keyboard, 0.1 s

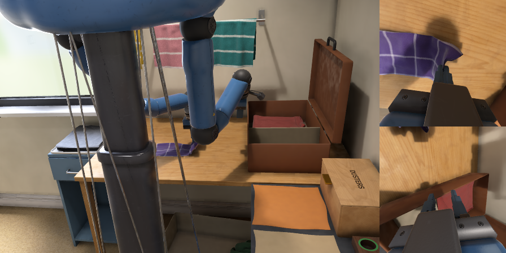R 193 535 1435, 2 84 54, 14 -53 83, 41. L -26 696 1497, 3 100 3, 98 -2 -18, 3. Base. Camera 1516, -3 38 92, 100 8 0

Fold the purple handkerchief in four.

L> a4 r6 w1 l1 x3
